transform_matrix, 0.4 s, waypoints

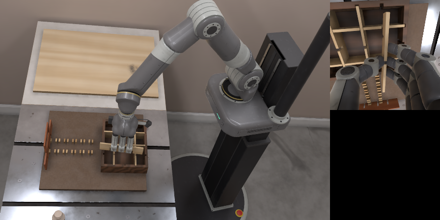R 543 55 994, 4 11 -99, 32 94 12, 0, tips 0 -12 175, 30 10 178, 0 10 178, -30 11 178. Base. Camera 855 967 2384, -30 -58 -76, -95 28 16
matrix: -0.945 0.324 0.042 0.543 0.327 0.939 0.110 0.055 -0.003 0.117 -0.993 0.994; gripper: 0.000; thumb: 0.000 -0.012 0.175; index: 0.030 0.010 0.178; middle: 0.000 0.010 0.178; ring: -0.030 0.011 0.178
base: 0.000 0.000 0.000

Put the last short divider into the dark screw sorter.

matrix: -0.975 0.222 0.028 0.528 0.224 0.968 0.115 0.062 -0.002 0.118 -0.993 0.988; thumb: 0.000 0.011 0.162; index: 0.030 -0.003 0.172; middle: 0.000 -0.002 0.173; ring: -0.030 -0.002 0.172
